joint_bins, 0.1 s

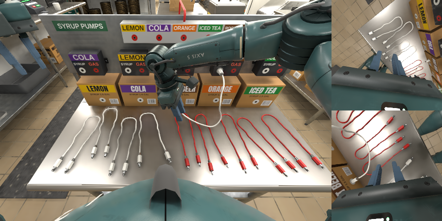R joints 106 5 -115 81 -70 92 -2, 444 -54 157, -12 -35 -93, -95 32 0, 30. L joints 143 58 -123 97 -63 100 -101, 421 332 357, 1 0 -100, 70 -71 1, 30. Torso joints 350. Base. Head 0 46. Camera 110 0 520, 70 0 -72, 0 -100 0

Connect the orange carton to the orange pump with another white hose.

123 122 127 122 138 130 155 70 128 128 128 128 128 128 128 70 128 128 128 128 128 128
